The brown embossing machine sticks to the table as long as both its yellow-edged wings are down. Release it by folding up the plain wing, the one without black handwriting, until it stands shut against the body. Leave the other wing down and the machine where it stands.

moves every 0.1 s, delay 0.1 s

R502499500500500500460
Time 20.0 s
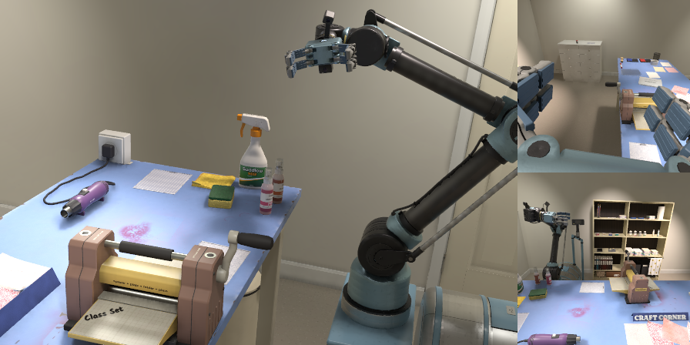C520 R540561595479507402405521522120

R500501498502501501460
R497505496505501503460
R493513492510502507460
R489520488515503510460
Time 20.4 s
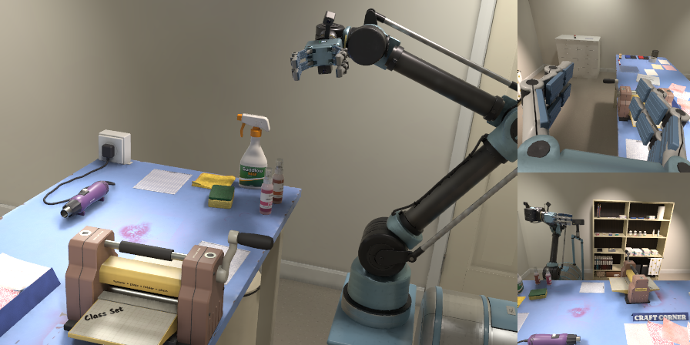C520 R538564593477513404404515525070

R486525485519504512460
R484529483522504513460
R483532481523502513464
R482533480523501514500
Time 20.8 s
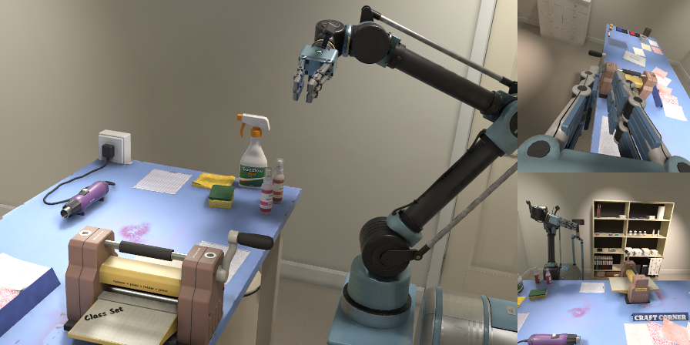C520 R530576586469537413405489529008

R480536479522500515500
R480539478521499515500
R479541477520498516500
R478542477518497518500
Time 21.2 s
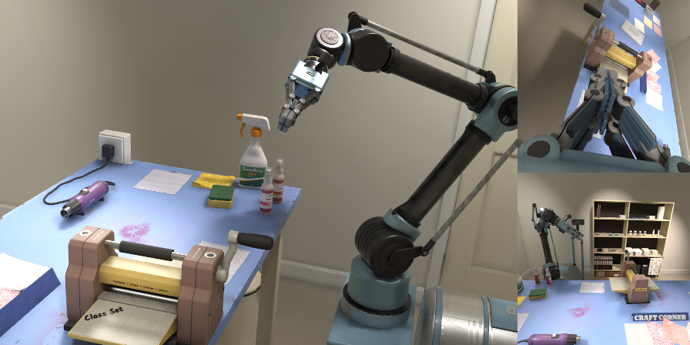C520 R520593577460554426411460519000

R478543477516497518500
R480544478515496517500
R480545478516496517500
R480545479516496516500
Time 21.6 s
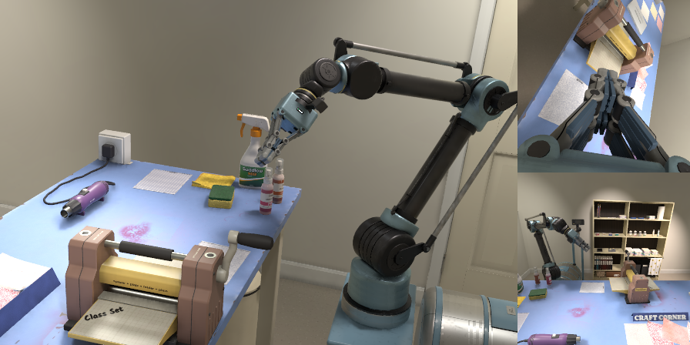C520 R510613568449558437424435502000

R480545479517496515500
R481546479517495515500
R482544480517495514500
R483542482517496513500
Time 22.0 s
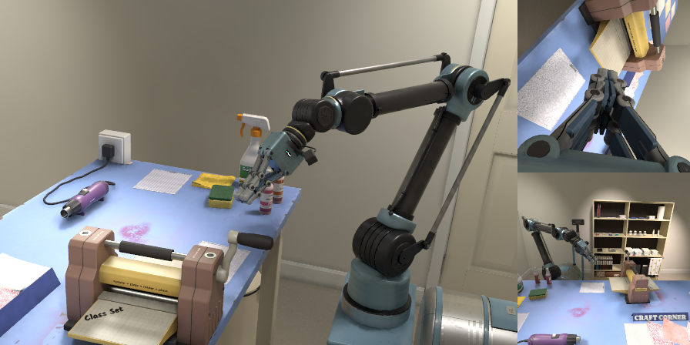C520 R501632559440560447441422479000

R486534485514497510500
R492522489509498506500
R497511494505498503500
hold
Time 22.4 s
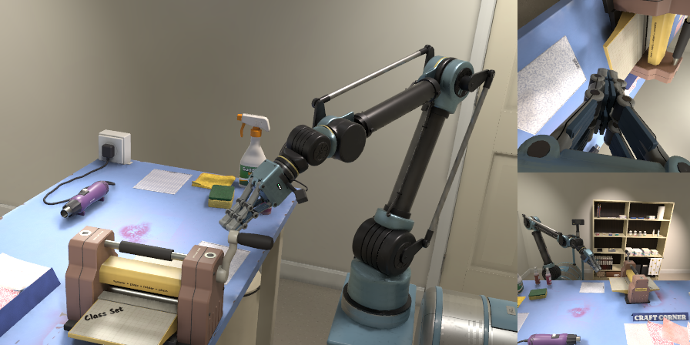C520 R496643554435560453451420465000

R501500499
hold
hold
hold
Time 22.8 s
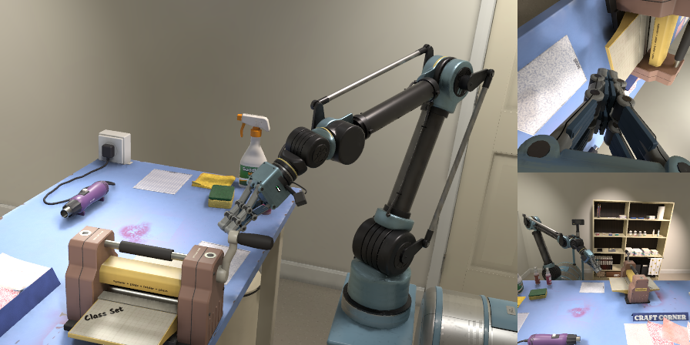C520 R496643554435560453451420465000

hold
R503498498
R504498498
hold
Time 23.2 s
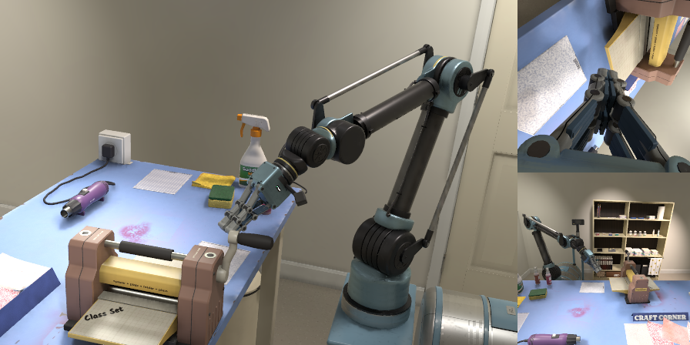C520 R496643554435560453451420465000

hold
R500500499
R495503499
R488507499
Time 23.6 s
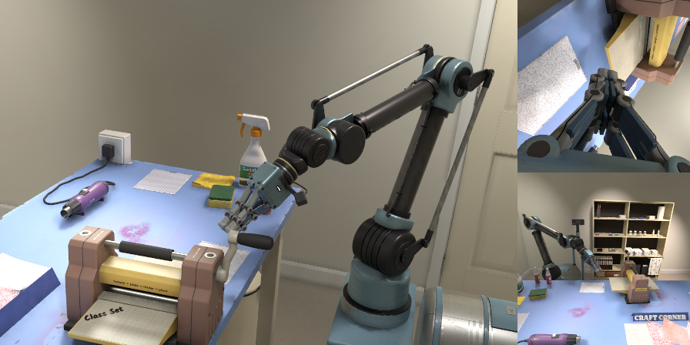C520 R495644554435560453451420465000

R477514498500501500500
R468520498
R464524497
R466525496
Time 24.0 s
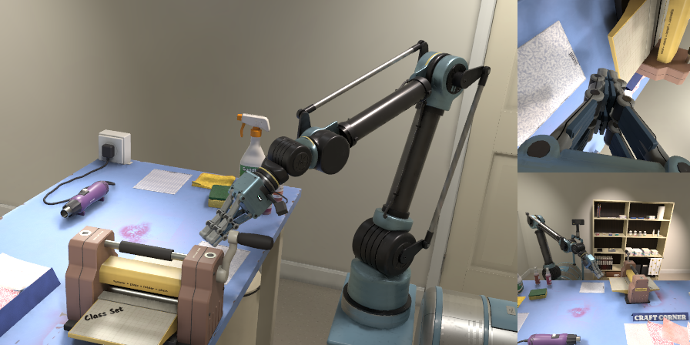C520 R482652554435560454451420465000

R470526493
R475526491
R482521486
R487513483
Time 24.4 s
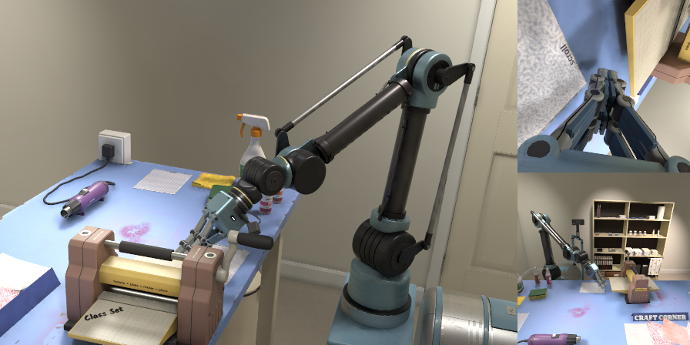C520 R470663550435560454451420466000

R492501481501500499500
R496489483
R499478489
R501471494
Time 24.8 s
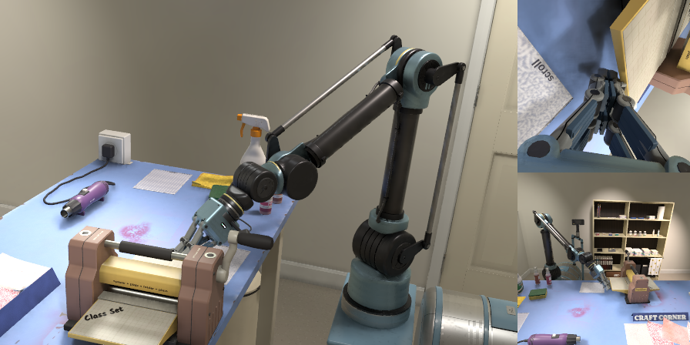C520 R467660544435561454450421465000

R500466492
R499463490501500499500
R498464485
R497466480501501499500
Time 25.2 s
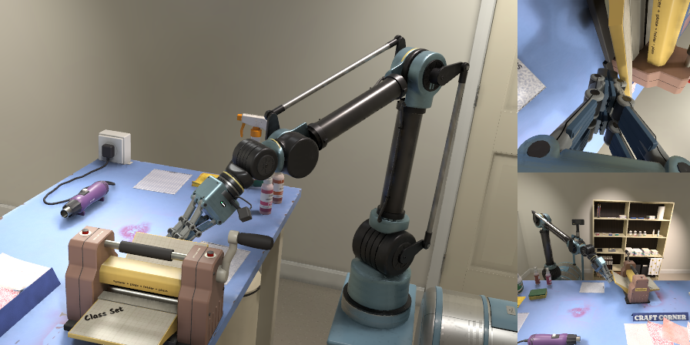C520 R466645540436563455449422464000

R496470476501501499500
R496475474501500499500
R495481476
R496487478500500500500
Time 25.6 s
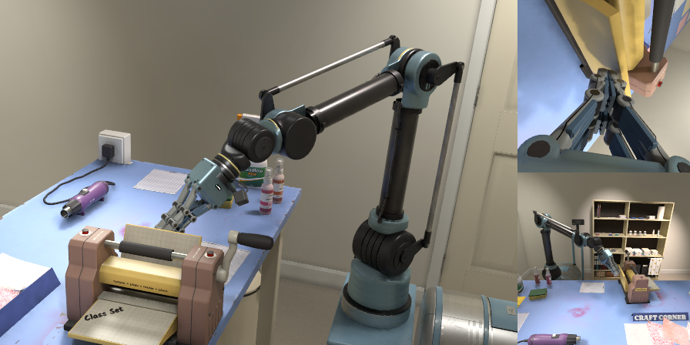C520 R464634529437565457447424463000

R497493481
R498498483
R499501487
R499503490
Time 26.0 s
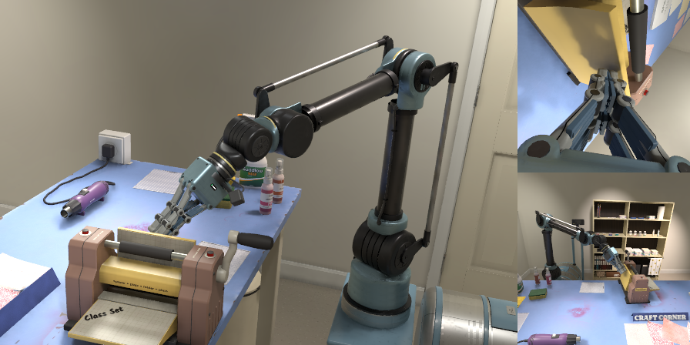C520 R462632523437565457447424463000

R500503492
hold
hold
hold
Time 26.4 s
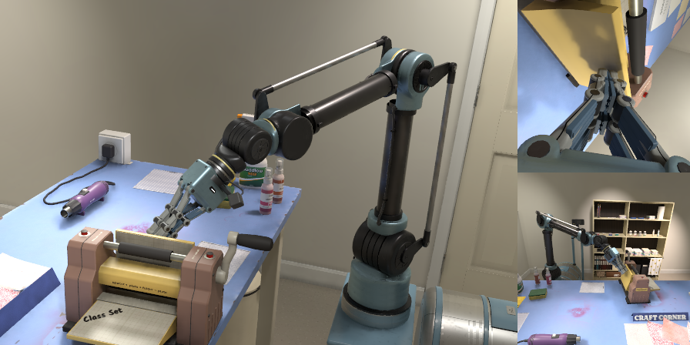C520 R462633521437564456447424463000

R506499509500499500540
R512496521500499500540
R519491531500500500540
R524489533501500500540
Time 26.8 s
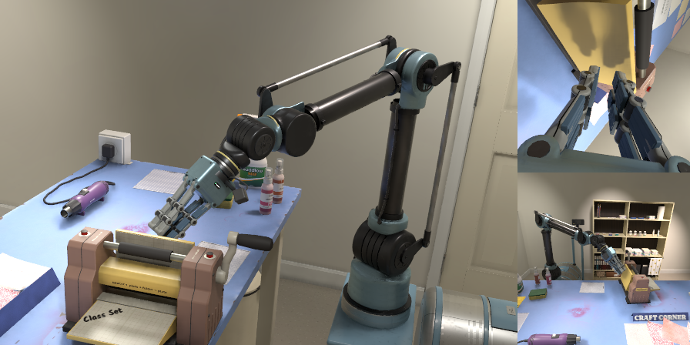C520 R466631529438564456447424463042

R527487532501500500540
R527486528500501500540
R528486524500501500540
R528486521500500500527
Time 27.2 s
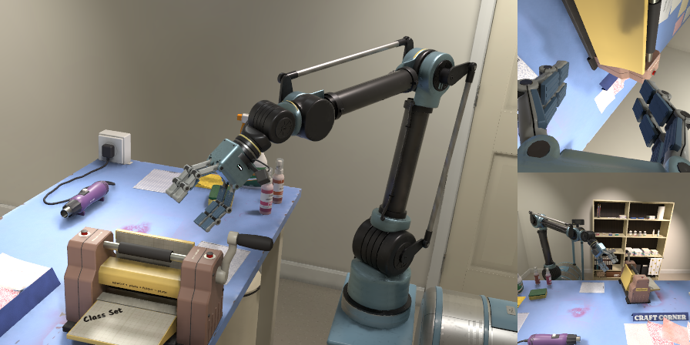C520 R478626542437565456447424463103

R526487517
R521489513
R512494507
hold
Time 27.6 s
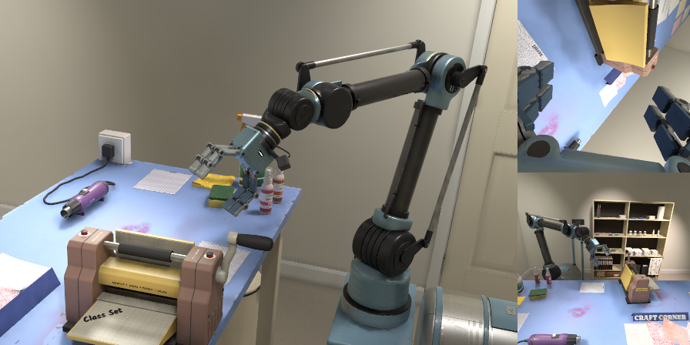C520 R486622549438565456447424463120

hold
hold
hold
hold
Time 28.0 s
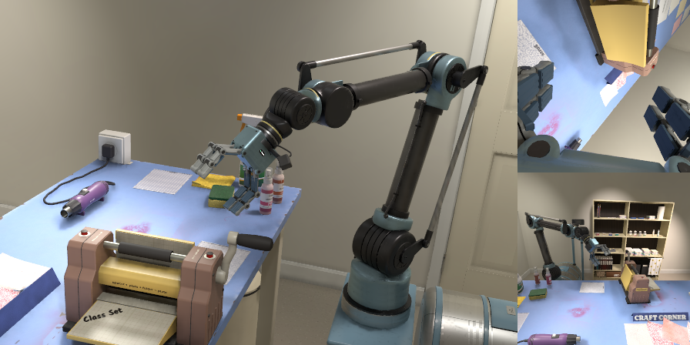C520 R486622549438565456447424463120

R502499499
hold
hold
hold
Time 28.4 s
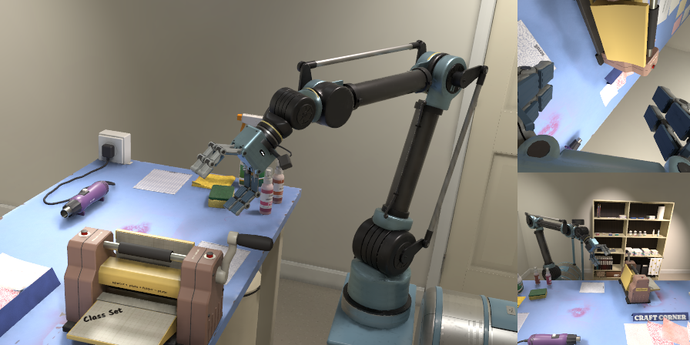C520 R486622549438565456447424463120

hold
hold
hold
hold
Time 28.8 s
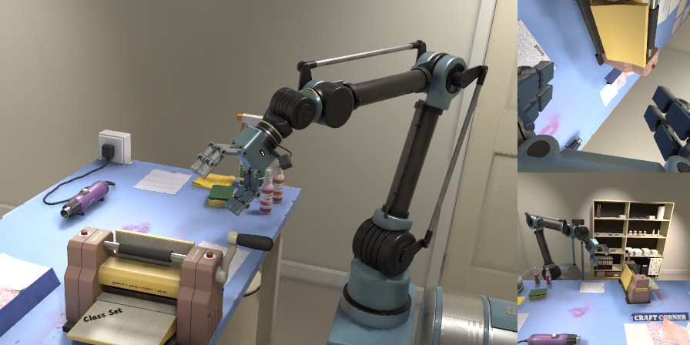C520 R486622549438565456447424463120

hold
hold
hold
hold
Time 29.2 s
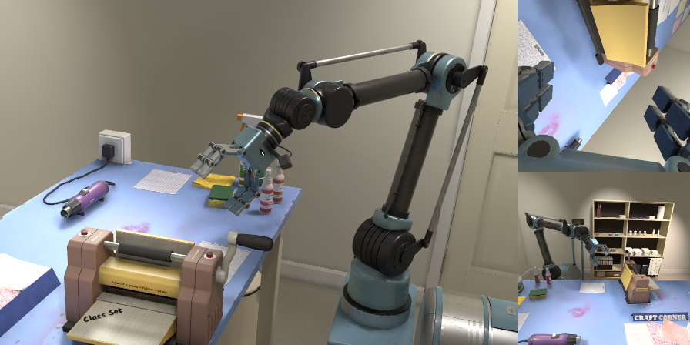C520 R486622549438565456447424463120

done
